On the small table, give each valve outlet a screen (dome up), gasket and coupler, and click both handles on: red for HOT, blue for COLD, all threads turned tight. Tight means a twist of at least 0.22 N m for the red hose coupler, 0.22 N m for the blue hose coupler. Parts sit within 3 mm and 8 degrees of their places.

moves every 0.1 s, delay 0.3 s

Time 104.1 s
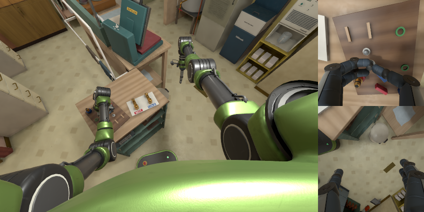C564 R541686411499600510498490599126t500425646i512574647m488574647e545601341 L409710341506600503415506448003t500510629i512490631m488490630e437647264

L571488526499512499500
L571489526499512499500
L571488527500512500500
L571489526500512500500
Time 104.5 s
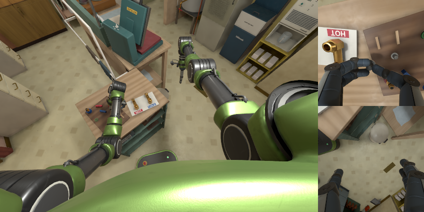C564 R541686411499600510498490599126t500425646i512574647m488574647e545601341 L431706349505600502409506459003t500510629i512490631m488490630e444645270

L571490526500512499500
L570492525500511499500
L565495523500510499500
L557500520500508499500
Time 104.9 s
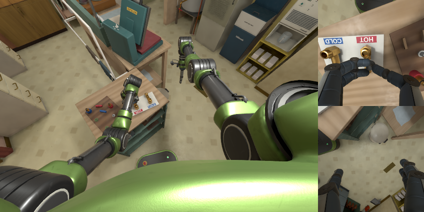C564 R541686411499600510498490599126t500425646i512574647m488574647e545601341 L454703358505600500404505472003t500510629i512490631m488490630e452639279

L543506515500506499500
L529512510
L516513505
L507512501
